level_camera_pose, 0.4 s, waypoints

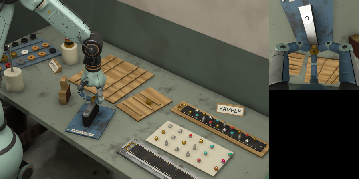R -132 1057 1400, -1 100 0, -52 0 85, 19, tips 0 -18 132, 15 9 132, -15 8 132. Base. Camera 1133, 1 58 81, 100 -2 0
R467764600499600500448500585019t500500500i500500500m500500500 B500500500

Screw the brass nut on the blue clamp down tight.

R467764600499600500496500600003t500505498i493495496m506497496
